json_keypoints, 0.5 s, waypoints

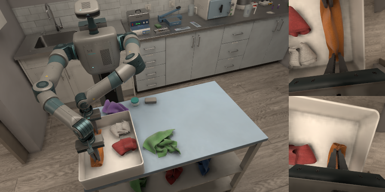R 780 -124 875, 0 0 -100, 1 -100 0, 7. L 591 -125 874, 0 0 -100, 0 -100 0, 13. Base. Camera 1365 52 1761, -74 14 -66, 26 96 -7
{"right": {"points": [779.6, -124.1, 995.1, 779.8, -110.7, 875.1, 780.0, -137.6, 875.1]}, "left": {"points": [590.4, -124.3, 994.3, 590.8, -140.9, 874.3, 590.8, -108.4, 874.2]}, "base": [0.0, 0.0, 0.000]}

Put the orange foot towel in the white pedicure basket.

{"right": {"points": [780.5, -124.3, 993.1, 780.6, -107.3, 873.2, 780.6, -141.2, 873.1]}, "left": {"points": [591.2, -124.7, 993.0, 591.3, -148.6, 873.0, 591.3, -101.1, 873.0]}, "base": [0.0, 0.2, 0.000]}
